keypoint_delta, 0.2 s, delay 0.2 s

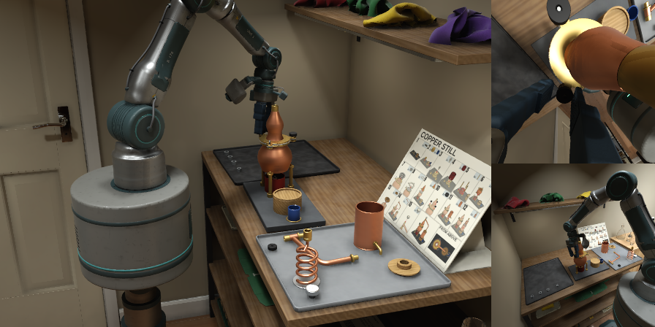R 37 597 1863, -11 98 -14, -59 -17 -79, 34. Base. Camera 825, -1 36 93, 100 2 0

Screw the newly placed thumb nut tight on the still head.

R499500499499501501499500501 B500500500
